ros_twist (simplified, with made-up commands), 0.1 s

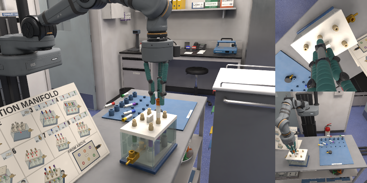R 719 -35 225, 2 -1 -100, 3 -100 1, 20. Base. Camera 967 -757 509, -39 87 -31, 92 40 -3

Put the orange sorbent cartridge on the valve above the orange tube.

twist: {linear: {x: 0.000, y: 0.000, z: 0.000}, angular: {x: 0.00, y: 0.00, z: 0.00}}
gripper: {position: 0.029}
cmd_vel: {linear: {x: 0.000, y: 0.000}, angular: {z: 0.00}}
